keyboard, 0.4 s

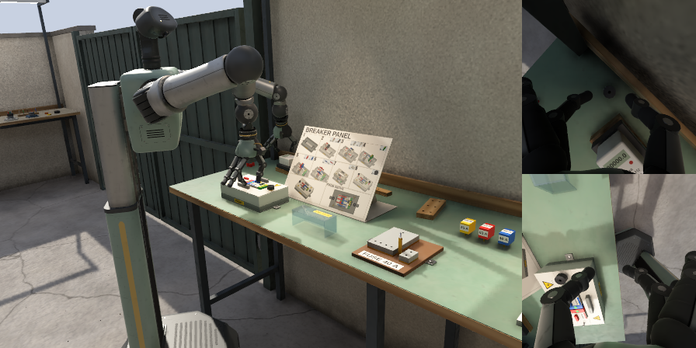R -63 451 1404, 0 100 -1, -80 -1 -60, 41, tips 0 -31 145, 23 102 129, 0 28 147, -23 99 133. L 87 522 2095, 7 92 37, 98 0 -19, 49, tips 0 34 145, 23 -103 129, 0 -32 147, -23 -100 131. Base. Camera 603, -2 29 96, 100 6 0

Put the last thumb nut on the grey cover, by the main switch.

L> d3 f43 w1 q5 x8 thumb 0 -3 0 middle 0 4 -1 ring 0 1 1
